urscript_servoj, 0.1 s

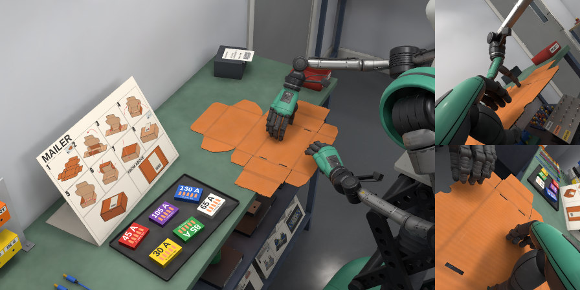R joints 47 13 -52 60 77 -73 -75, 491 -4 897, 3 1 -100, -19 98 0, 84, tips 15 -3 124, 21 96 126, 5 96 125, -13 97 122, -28 97 106. L joints -40 12 -13 118 -71 13 68, 314 60 899, 59 -34 -73, -62 38 -68, 45, tips 15 -17 125, 21 -77 125, 4 -77 125, -12 -77 122, -28 -79 109. Torso joints 393. Base. Camera -252 1230 2043, 49 -58 -65, -77 -64 -1
servoj([0.8252, 0.2330, -0.9007, 1.0458, 1.3466, -1.2781, -1.3070]) # right
rq_move(32) # right
set_thumb([0.015, -0.003, 0.124]) # right
set_index([0.021, 0.096, 0.126]) # right
set_middle([0.005, 0.096, 0.125]) # right
set_ring([-0.013, 0.097, 0.122]) # right
set_little([-0.028, 0.097, 0.106]) # right
servoj([-0.7001, 0.2118, -0.2352, 2.0555, -1.2392, 0.2324, 1.1833]) # left
rq_move(136) # left
set_thumb([0.015, -0.017, 0.125]) # left
set_index([0.021, -0.077, 0.125]) # left
set_middle([0.004, -0.077, 0.125]) # left
set_ring([-0.012, -0.077, 0.122]) # left
set_little([-0.028, -0.079, 0.109]) # left
set_torso([0.393])
set_base([0.000, 0.000, 0.0000])

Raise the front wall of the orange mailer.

servoj([0.8263, 0.2145, -0.9052, 0.9986, 1.3431, -1.2666, -1.3324]) # right
rq_move(31) # right
set_thumb([0.015, -0.003, 0.125]) # right
set_middle([0.004, 0.097, 0.125]) # right
servoj([-0.6427, 0.2370, -0.2383, 2.0086, -1.1581, 0.2396, 1.1429]) # left
set_middle([0.004, -0.076, 0.125]) # left
set_ring([-0.012, -0.076, 0.122]) # left
set_base([0.000, 0.000, 0.0001])
